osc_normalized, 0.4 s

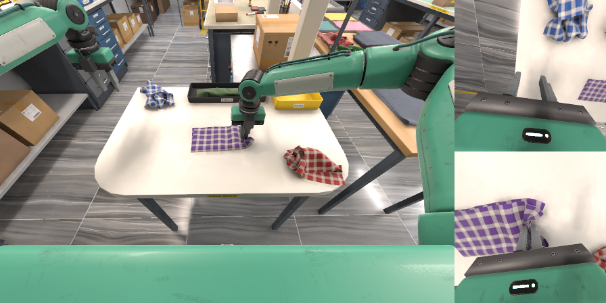R 577 -66 14, -1 4 -100, 6 -100 -4, 6. L 672 414 160, 0 0 -100, 0 -100 0, 41. Base. Head 0 52. Camera 130 1 488, 61 0 -79, 0 -100 0

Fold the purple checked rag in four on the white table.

[-0.003, 0.058, 0.168, -0.032, 0.002, -0.013, 1.00, 0.000, 0.000, 0.000, 0.000, 0.000, 0.000, 0.26, 0.000, 0.000, 0.000, 0.000, 0.000]
